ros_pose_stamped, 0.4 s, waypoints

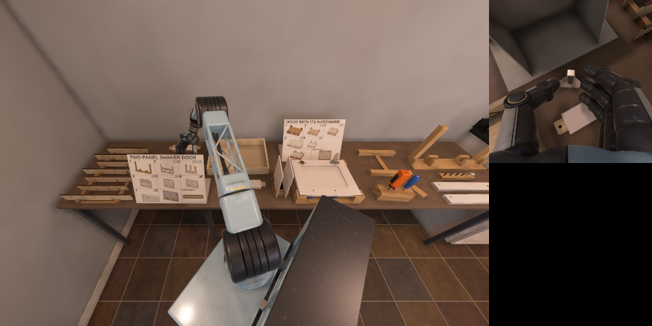R 767 -321 115, -3 64 -77, 100 5 0, 38, tips 0 -32 176, 30 29 178, 0 29 178, -30 29 178. Base. Head -56 47. Camera -15 137 934, 38 -56 -73, -83 -56 0
pose: {position: {x: 0.7667, y: -0.3205, z: 0.1148}, orientation: {x: -0.649, y: -0.681, z: -0.235, w: 0.245}}
gripper: {position: 0.0378}
thumb: {thumb_x: 0.0000, thumb_y: -0.0317, thumb_z: 0.1757}
index: {index_x: 0.0303, index_y: 0.0291, index_z: 0.1777}
middle: {middle_x: 0.0000, middle_y: 0.0293, middle_z: 0.1782}
ring: {ring_x: -0.0303, ring_y: 0.0290, ring_z: 0.1783}
base: {forward: 0.0000, left: 0.0000, turn_left: 0.000}
head: {pan: -0.975, tilt: 0.820}

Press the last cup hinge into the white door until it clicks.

pose: {position: {x: 0.7670, y: -0.2973, z: 0.0787}, orientation: {x: -0.649, y: -0.681, z: -0.235, w: 0.245}}
gripper: {position: 0.0273}
thumb: {thumb_x: 0.0000, thumb_y: -0.0267, thumb_z: 0.1747}
index: {index_x: 0.0303, index_y: 0.0270, index_z: 0.1777}
middle: {middle_x: 0.0000, middle_y: 0.0252, middle_z: 0.1778}
ring: {ring_x: -0.0303, ring_y: 0.0249, ring_z: 0.1778}
head: {pan: -0.972, tilt: 0.820}
